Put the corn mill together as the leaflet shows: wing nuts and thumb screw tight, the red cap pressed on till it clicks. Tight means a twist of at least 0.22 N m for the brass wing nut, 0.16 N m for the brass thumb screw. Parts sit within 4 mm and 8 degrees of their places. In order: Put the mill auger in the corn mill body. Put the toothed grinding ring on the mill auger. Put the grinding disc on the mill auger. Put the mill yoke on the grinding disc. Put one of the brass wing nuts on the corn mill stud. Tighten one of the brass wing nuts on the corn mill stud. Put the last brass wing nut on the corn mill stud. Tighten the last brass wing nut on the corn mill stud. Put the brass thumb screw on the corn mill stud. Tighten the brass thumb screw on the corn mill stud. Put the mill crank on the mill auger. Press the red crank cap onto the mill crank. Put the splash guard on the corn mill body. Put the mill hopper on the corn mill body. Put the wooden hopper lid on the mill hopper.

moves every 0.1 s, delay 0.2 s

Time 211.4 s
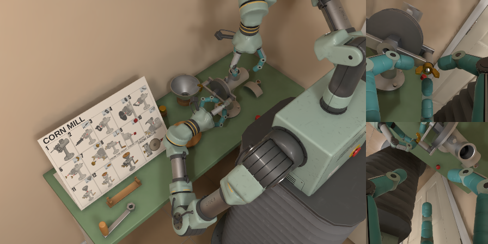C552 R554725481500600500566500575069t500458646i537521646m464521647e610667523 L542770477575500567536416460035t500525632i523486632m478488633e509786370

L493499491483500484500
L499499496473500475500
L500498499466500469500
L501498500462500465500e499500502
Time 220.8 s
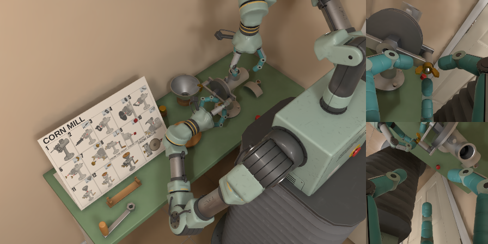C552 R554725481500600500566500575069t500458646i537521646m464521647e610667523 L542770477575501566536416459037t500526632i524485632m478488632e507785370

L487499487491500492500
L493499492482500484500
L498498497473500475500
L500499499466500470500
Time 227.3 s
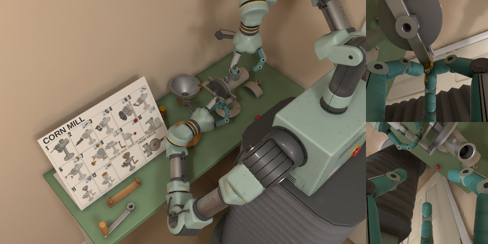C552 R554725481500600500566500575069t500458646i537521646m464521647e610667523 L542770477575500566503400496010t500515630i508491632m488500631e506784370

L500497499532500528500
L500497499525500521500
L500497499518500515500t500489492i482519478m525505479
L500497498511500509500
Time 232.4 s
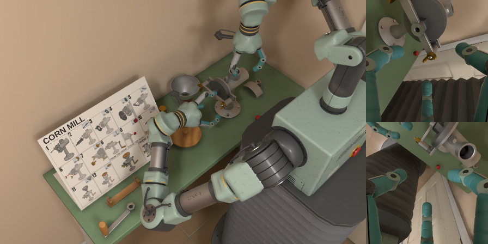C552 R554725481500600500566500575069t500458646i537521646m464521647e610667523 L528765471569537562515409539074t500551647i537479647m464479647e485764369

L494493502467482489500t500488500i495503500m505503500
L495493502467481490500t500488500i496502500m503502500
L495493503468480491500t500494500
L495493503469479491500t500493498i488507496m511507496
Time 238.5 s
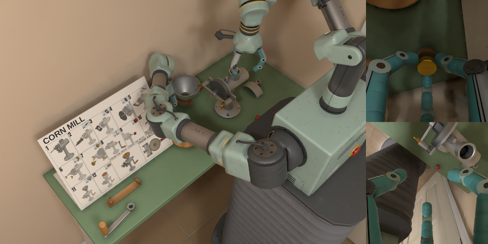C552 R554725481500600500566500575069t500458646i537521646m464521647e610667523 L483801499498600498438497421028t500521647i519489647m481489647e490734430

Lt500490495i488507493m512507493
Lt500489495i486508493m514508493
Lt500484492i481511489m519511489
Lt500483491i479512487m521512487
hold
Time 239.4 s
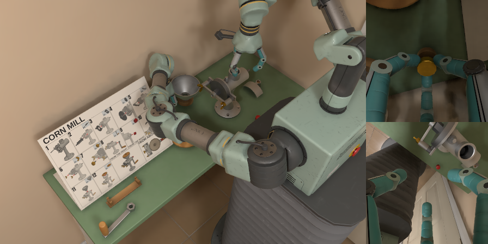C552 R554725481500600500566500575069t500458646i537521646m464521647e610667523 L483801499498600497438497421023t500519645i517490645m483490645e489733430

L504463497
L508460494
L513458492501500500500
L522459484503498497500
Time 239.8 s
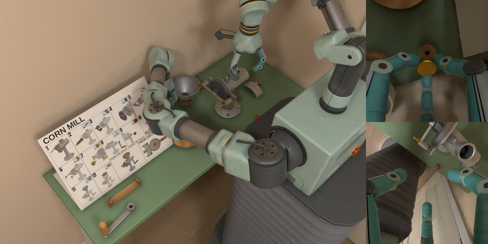C552 R554725481500600500566500575069t500458646i537521646m464521647e610667523 L484790499497600498438497421023t500519645i517490645m483490645e486726429

L531462476506495493500
L539465468508493489500
L542470464509491487500
L540476467510490485500
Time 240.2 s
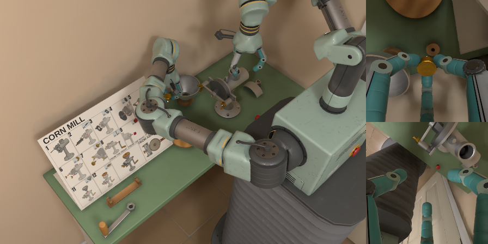C552 R554725481500600500566500575069t500458646i537521646m464521647e610667523 L492776493502600503441503419023t500519645i517490645m483490645e479723420

L535483472511489482500
L525491481512488479500
L516496487513487476500
L510499491513487475500e507550465
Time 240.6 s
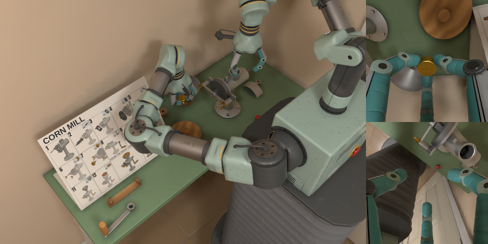C552 R554725481500600500566500575069t500458646i537521646m464521647e610667523 L506768483519597517454524415023t500519645i517490645m483490645e475732406

L508500492513487474500
L509501492512488473500
L510501493511488473500
L510501493510489472500
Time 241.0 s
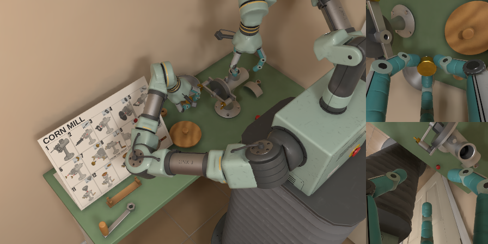C552 R554725481500600500566500575069t500458646i537521646m464521647e610667523 L510768480543583536479548415023t500519645i517490645m483490645e478750393

L510502494510490472500
L510502495509491471500
L510503497509492471500
L510503498508493470500
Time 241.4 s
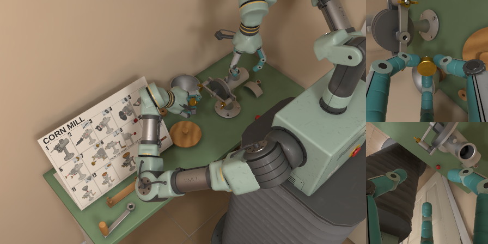C552 R554725481500600500566500575069t500458646i537521646m464521647e610667523 L514768478562559552509560421023t500519645i517490645m483490645e486766383

L511503499508494470500
L514504502507496470500
L517504505507497472500
L516504508505498478500
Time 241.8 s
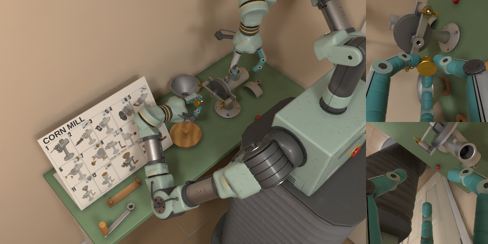C552 R554725481500600500566500575069t500458646i537521646m464521647e610667523 L517769478573528562538559429023t500519645i517490645m482490645e499779379

L512502507504499484500
L507501505502499491500
hold
hold
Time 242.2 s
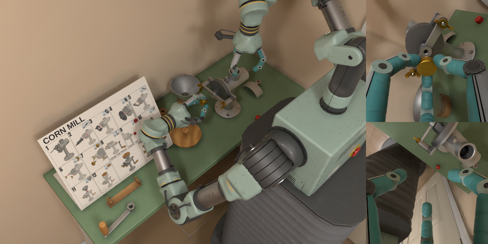C552 R554725481500600500566500575069t500458646i537521646m464521647e610667523 L522770480576505565554551433023t500519645i517490645m482490645e508785381

L501498499
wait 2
L503499501
L505499503501501500500
L507499504
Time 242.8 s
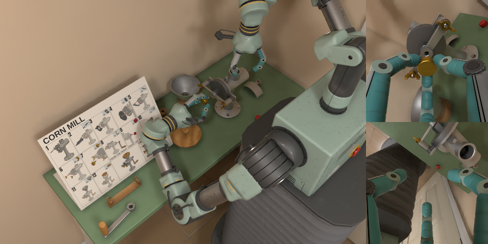C552 R554725481500600500566500575069t500458646i537521646m464521647e610667523 L523770481576503565555550433023t500519645i517490645m482490645e509786381

L507498504
L507498504
L507498504
L506499504
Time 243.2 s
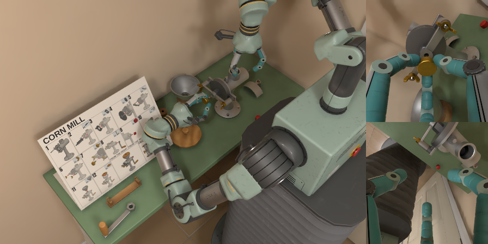C552 R554725481500600500566500575069t500458646i537521646m464521647e610667523 L525770482576502565555550433023t500519645i517490645m482490645e510786383

L506499504
L506499504e505502507
L506498504
L506498504
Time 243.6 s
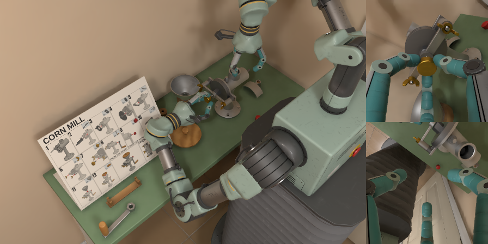C552 R554725481500600500566500575069t500458646i537521646m464521647e610667523 L526770484576502564555550433023t500519645i517490645m482490645e511786384

L506498503
L501498499
hold
hold
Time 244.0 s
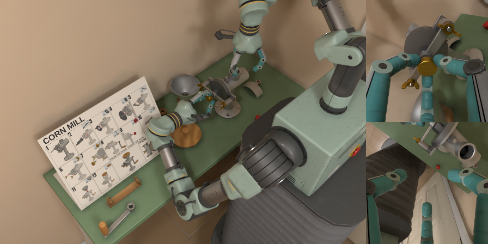C552 R554725481500600500566500575069t500458646i537521646m464521647e610667523 L527770485576502565555550433023t500519645i517490645m482490645e512787385

hold
hold
hold
L502498499501500501500
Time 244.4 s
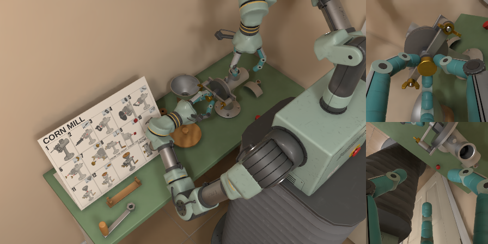C552 R554725481500600500566500575069t500458646i537521646m464521647e610667523 L527770485576502565555550433023t500519645i517490645m482490645e512787385

L502498499508500507500t500482491i479514486
L502498499518500515500
L502498499528501524500
L501498499534501530500
L501498499538501533500
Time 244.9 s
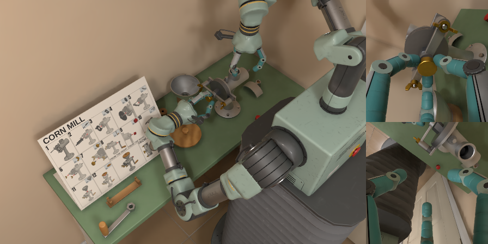C552 R554725481500600500566500575069t500458646i537521646m464521647e610667523 L527770485576502565546569444023t500519645i516490645m482491645e511787384

L502498499539501534500
L502499499540501534500
L501498499540501534500i480515487
L501498499540501534500
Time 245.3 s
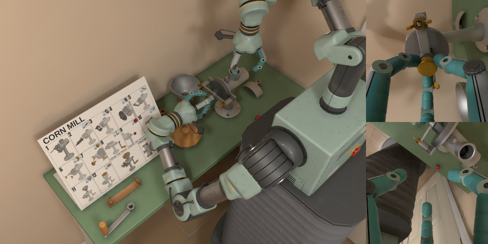C552 R554725481500600500566500575069t500458646i537521646m464521647e610667523 L527770485576503565510598484023t500519646i516490645m482491645e509786383

L501498499539501534500
L502498499539501534500
L502498499539502534500
L502498499540502534500t500482491i480514487m522512487
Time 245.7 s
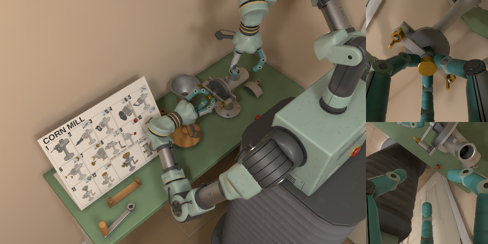C552 R554725481500600500566500575069t500458646i537521646m464521647e610667523 L527770485576503565470590532023t500520646i517491645m482491645e508785382

L501498499540502534500
L502498499540501534500
L502498499539501534500
L502498499539501534500
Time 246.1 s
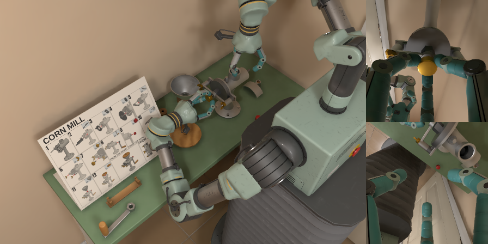C552 R554725481500600500566500575069t500458646i537521646m464521647e610667523 L527770485576503565441546567023t500520646i517491645m483491645e507784382

L502498499539502534500i480514487m520512488
L501498499540502534500
L502498499540502534500
L502498499539501534500
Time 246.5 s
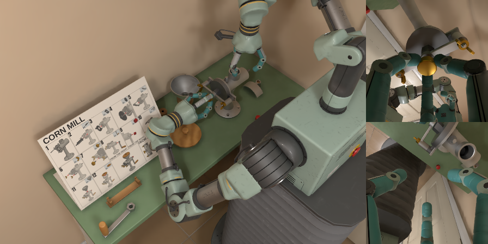C552 R554725481500600500566500575069t500458646i537521646m464521647e610667523 L527770485576503565436484575023t500520646i517491645m483491645e506784381

L502498499539501534500
L502498499539502534500
L502498499540502534500
L502498499539502534500
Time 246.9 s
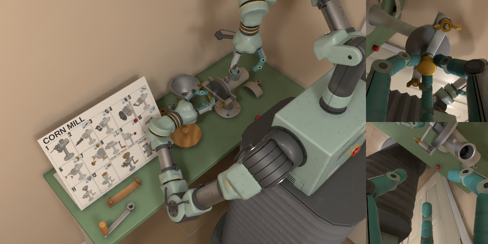C552 R554725481500600500566500575069t500458646i537521646m464521647e610667523 L527770485576503565456428554023t500519645i518491646m483490645e505783381

L502498499539501534500
L502498499539501534500
L502498499540502534500
L502498499540502534500
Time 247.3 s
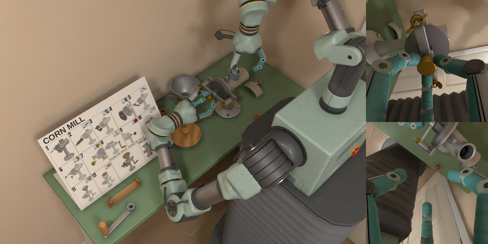C552 R554725481500600500566500575069t500458646i537521646m464521647e610667523 L527770485576503565494401512023t500519645i518491646m483490645e505783381

L502498499539502534500
L502499499539501534500
L502498499539501534500t500484492
L502499499539501534500
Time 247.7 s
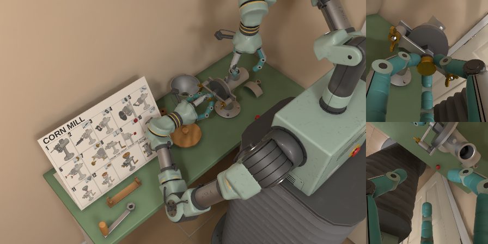C552 R554725481500600500566500575069t500458646i537521646m464521647e610667523 L527770485576502565533413464023t500519645i517491645m483490645e504783381

L502498499537501532500
L502498499533501529500
L502498499524501521500
L502498499513501512500
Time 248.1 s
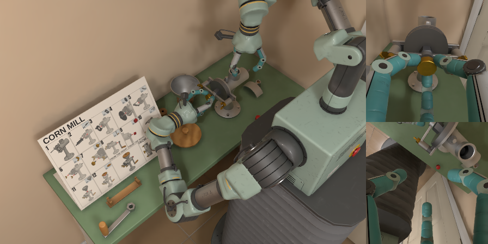C552 R554725481500600500566500575069t500458646i537521646m464521647e610667523 L528770485576502565559456433023t500519645i517491645m483490645e504783380

hold
hold
hold
Lt500488495i485510492m514510492
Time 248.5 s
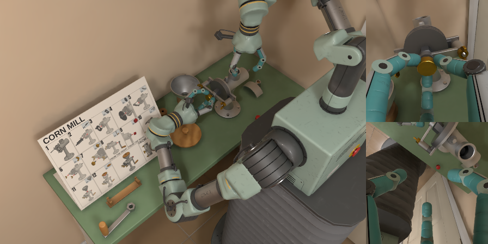C552 R554725481500600500566500575069t500458646i537521646m464521647e610667523 L527770485576502565563471428024t500520646i517490646m482490646e504782380

L502499499499500499500t500497499i495503498m504503498
Lt500501500i501500500m499500500
L502499499497500497500t500502500i502499500m499499500
L502499500489500490500t500503500i503499500m498499500
L502499500478500482500t500504500m497499500
L501499500467500472500t500503500i502499500
L500499500459499465500m499499500e500500503
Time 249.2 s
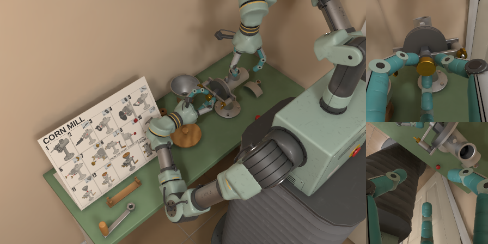C552 R554725481500600500566500575069t500458646i537521646m464521647e610667523 L528770485576502565559456432031t500523646i521489646m479488646e504782381

L500499500454499460500
L501499500453498459500t500501500i501499500m499499500
L501498499452499459500t500502500i502499500
L501498499452499459500t500502501i502499501e500500501
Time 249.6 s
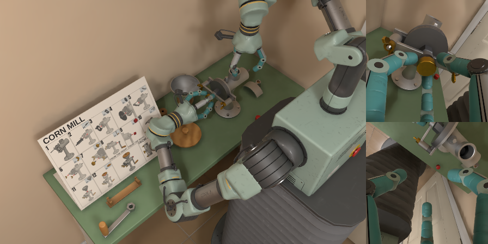C552 R554725481500600500566500575069t500458646i537521646m464521647e610667523 L528770485576502565527408470034t500525646i522488646m478487646e504782381

L501498499452499459500m499499501
L501499500453498459500
L501499499453498459500t500501500
L501499499452499459500
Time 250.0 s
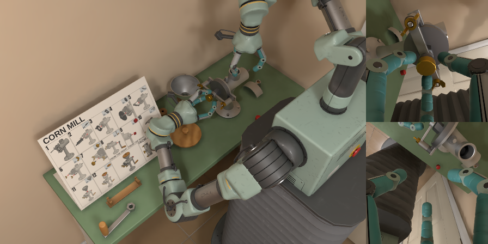C552 R554725481500600500566500575069t500458646i537521646m464521647e610667523 L528770485576502565478406528038t500527647i524487647m477486647e504782380

L501499499452499459500e499499502
L501498500452499459500
L501499500453499458500
L502499499453499458500
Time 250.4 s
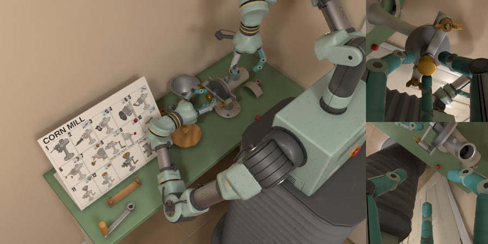C552 R554725481500600500566500575069t500458646i537521646m464521647e610667523 L528770485576502565442458569039t500528647i524487647m476486647e503782380

L501499499452499459500
L501498499452499459500e498498501
L500498500452499459500
L501498500453498459500
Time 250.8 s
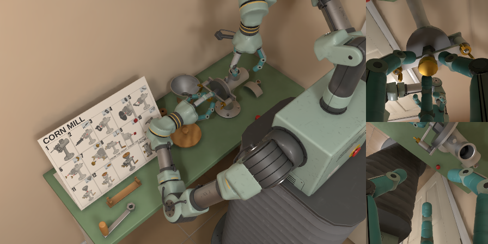C552 R554725481500600500566500575069t500458646i537521646m464521647e610667523 L528770485576502565438534571039t500528647i524487647m476486647e502781380

L501499500453499459500
L501499499453499459500e498498502
L501499499452499459500
L501498499452499459500
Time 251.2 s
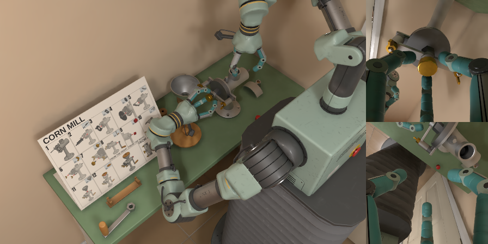C552 R554725481500600500566500575069t500458646i537521646m464521647e610667523 L528770485576502565470590532039t500528647i524487647m476486647e502781379

L501498499452499459500
L501498500454499459500e498499502
L501499500459499464500
L501499500467499471500
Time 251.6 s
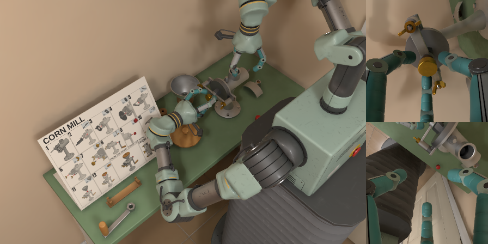C552 R554725481500600500566500575069t500458646i537521646m464521647e610667523 L528770485576503565518595474039t500528647i524487647m476486647e501780379

L501499499479499483500
L501499499490500492500
hold
hold
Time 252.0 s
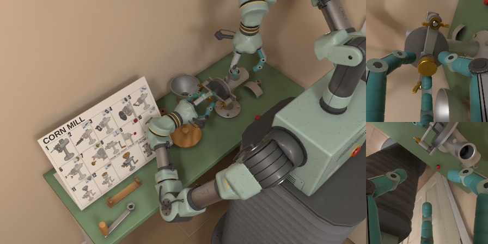C552 R554725481500600500566500575069t500458646i537521646m464521647e610667523 L528770485576503565542575448039t500528647i524487647m476486647e500779379

hold
hold
hold
L502498500
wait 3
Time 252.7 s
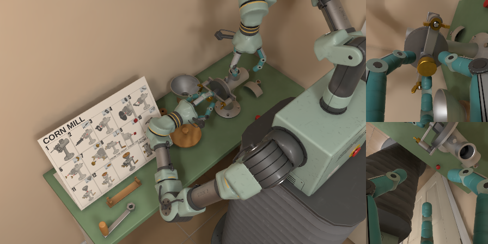C552 R554725481500600500566500575069t500458646i537521646m464521647e610667523 L528770485576503565542574448039t500528647i524487647m476486647e500779379

Lt500496500i496502500m504503500
L501499500501500501500t500495500i495502500m505503500
Lt500495500i495503500m505503500
L501499500503500503500t500495500i496502500m504502500
L501499499511500509500t500494498i491505496m509506496
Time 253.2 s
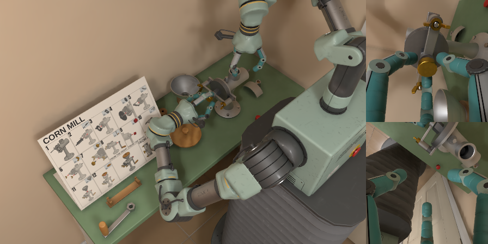C552 R554725481500600500566500575069t500458646i537521646m464521647e610667523 L528770485576503565541575448030t500523647i520489647m480489647e500779379

L501499499521501518500t500488494i484509491m517510490
L501499499533501528500t500492496i489507494m513507493
L501498499541501536500e504503504
L501498499546501540500t500490496i487509493m516507492
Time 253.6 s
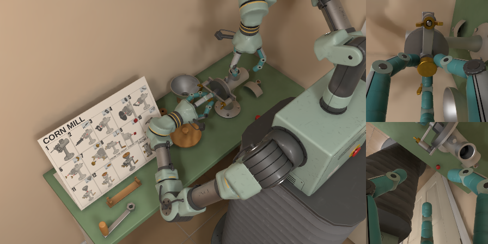C552 R554725481500600500566500575069t500458646i537521646m464521647e610667523 L528770485576503565526591466024t500520646i517489646m482491646e500780379

L501499499548502541500t500489495i485510492m518508491
L501499499548502541500t500487494i483511490m519509490
L501499499548502541500t500486494i482511490m520510489
L501498499548501542500t500486493i481512489m521510488
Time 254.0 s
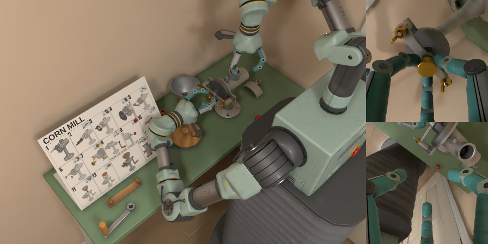C552 R554725481500600500566500575069t500458646i537521646m464521647e610667523 L528770485576503565478595522024t500520646i517490646m482490646e502781380

L501498499548502542500
L501498499548502542500e503501503
L501498498548502541500i481512488m521510488
L501499498548502541500t500485493i480513487m522510487
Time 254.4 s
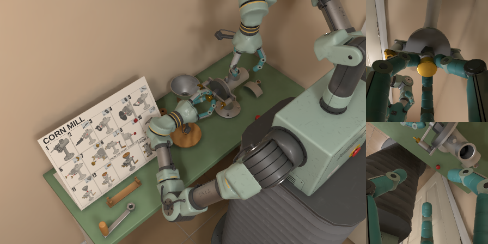C552 R554725481500600500566500575069t500458646i537521646m464521647e610667523 L528770485576503565441545567024t500520645i517490646m482491646e502781380

L501499498548502541500i479513487m523511487
L501498499548502542500t500484492
L501498499548502541500
L501499499548502541500
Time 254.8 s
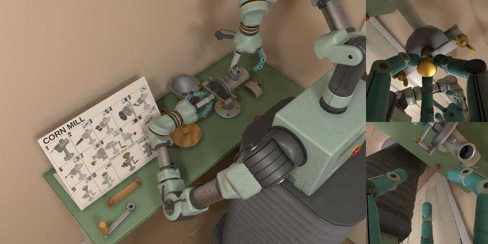C552 R554725481500600500566500575069t500458646i537521646m464521647e610667523 L528770485576503565439470573024t500520645i517490646m483491646e503781381

L501499498548502541500e503502503
L501499498548501542500
L501499498548501542500
L501499499548502542500
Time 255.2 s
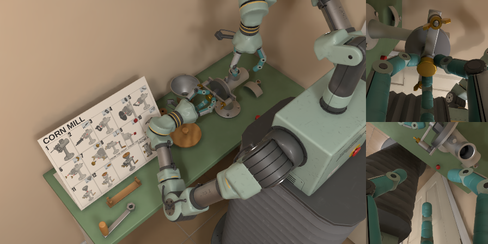C552 R554725481500600500566500575069t500458646i537521646m464521647e610667523 L528770485576503565472412538024t500520645i517490646m483490646e503782381

L501499499548502542500
L501499499548502541500
L501499499548502541500
L501499499548502541500e501501503
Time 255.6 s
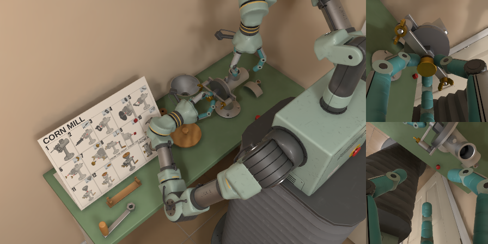C552 R554725481500600500566500575069t500458646i537521646m464521647e610667523 L528770485576503565521404480024t500520645i517490646m483490646e503782380

L501498499547502541500
L501498499541502536500
L501498499533501530500
L501498498520501518500t500485493m523510486
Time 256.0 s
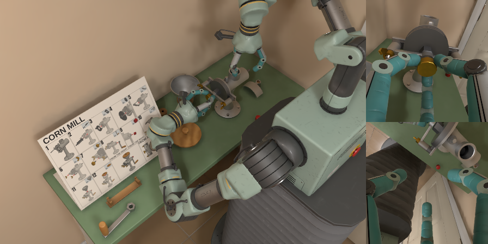C552 R554725481500600500566500575069t500458646i537521646m464521647e610667523 L528770485576503565557449435024t500520645i517490646m483490646e504782381

L501499498510500509500
hold
hold
hold
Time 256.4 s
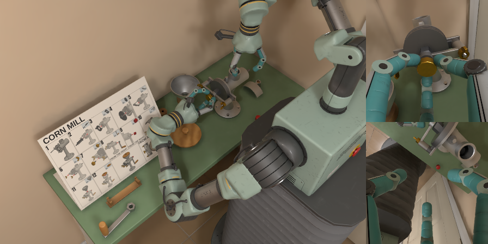C552 R554725481500600500566500575069t500458646i537521646m464521647e610667523 L528770485576503565563472428024t500520645i517490646m483490646e504782380

L501498499499501499500t500492497i489507494m512506494
Lt500501500i499500500m501500500
L501498499498500499500t500501500i501499500m499499500
L501499499497500498500t500503500i502499500m498499500
L501499499489500491500t500503500i503499500m498499500
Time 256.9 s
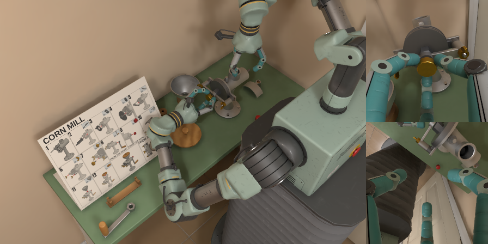C552 R554725481500600500566500575069t500458646i537521646m464521647e610667523 L528770485576503565563471428027t500521646i518489646m481489647e504782381

L501499499480500482500t500503500i503499500m498499500e502501504
L501499500468499472500t500501500
L501499500460498465500t500501500i502499500m497499499
L501499500455498462500t500502500i502499500
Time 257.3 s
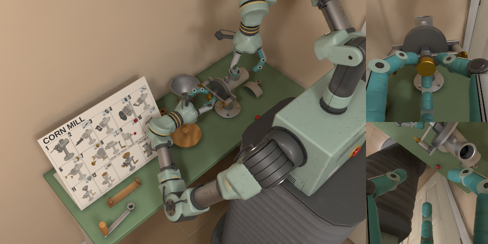C552 R554725481500600500566500575069t500458646i537521646m464521647e610667523 L528770485576503565555446437033t500524646i522488646m479488647e504782381

L501498499454499460500t500502501m498499500
L501498499454499460500t500502501e500500502
L501499499454499459500
L501499500454498460500
